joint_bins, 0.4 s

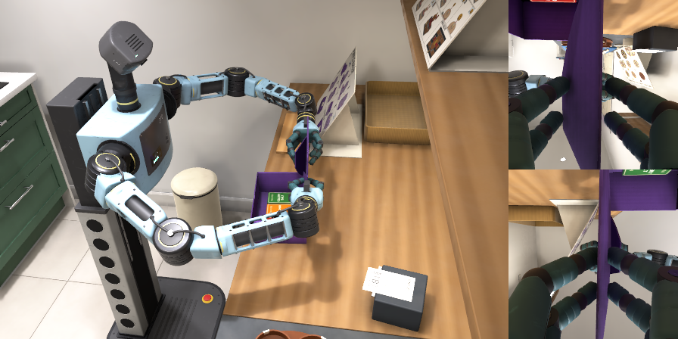R joints 68 36 -61 64 -43 72 12, 581 -74 1032, -3 96 -29, -100 -4 -1, 2, tips 19 0 129, 19 18 129, -19 19 128, -19 -1 129. L joints 77 49 -81 83 -28 53 12, 557 74 1032, 9 -95 -29, 99 10 -1, 30, tips 18 18 131, 19 -28 131, -19 -37 131, -19 19 131. Torso joints 662. Base. Camera 673 -1121 1838, -19 80 -58, 98 19 -6

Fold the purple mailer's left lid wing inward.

128 128 128 128 128 128 128 0 128 128 128 128 128 128 128 128 128 128 128 128 128 124 128 122 128 131 127 50 128 123 128 128 128 128 128 128 128 128 124 128 128 128 128 128
